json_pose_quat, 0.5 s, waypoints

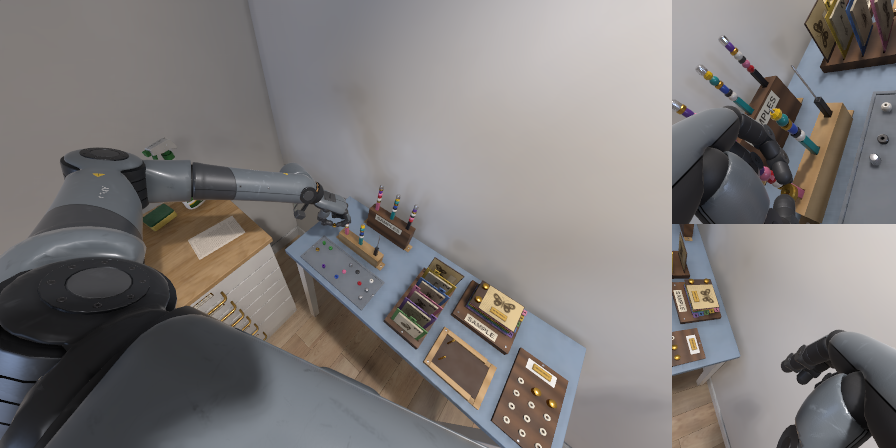R 254 -681 1361, -26 -12 -96, 93 24 -28, 96, tips 17 -13 122, 29 106 123, 6 107 125, -18 107 121. L 549 203 944, 1 1 -100, -49 87 0, 2, tips 17 -32 108, 25 -56 110, 6 -44 65, -13 -42 58. Base. Head 22 53. Camera 119 28 1558, 56 22 -80, 37 -93 0
{"right": {"position": [0.254, -0.681, 1.361], "rotation": [0.066, -0.605, -0.783, 0.126], "gripper": 0.096, "thumb": [0.017, -0.013, 0.122], "index": [0.029, 0.106, 0.123], "middle": [0.006, 0.107, 0.125], "ring": [-0.018, 0.107, 0.121]}, "left": {"position": [0.549, 0.203, 0.944], "rotation": [0.005, -0.251, 0.968, 0.002], "gripper": 0.002, "thumb": [0.017, -0.032, 0.108], "index": [0.025, -0.056, 0.110], "middle": [0.006, -0.044, 0.065], "ring": [-0.013, -0.042, 0.058]}, "base": [0.000, 0.000, 0.000], "head": [0.381, 0.923]}

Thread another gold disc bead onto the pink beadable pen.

{"right": {"position": [0.253, -0.681, 1.362], "index": [0.029, 0.106, 0.124]}, "left": {"position": [0.600, 0.178, 0.985], "gripper": 0.000, "thumb": [0.018, -0.036, 0.106], "index": [0.025, -0.052, 0.107], "middle": [0.006, -0.045, 0.065], "ring": [-0.013, -0.041, 0.059]}, "head": [0.380, 0.922]}
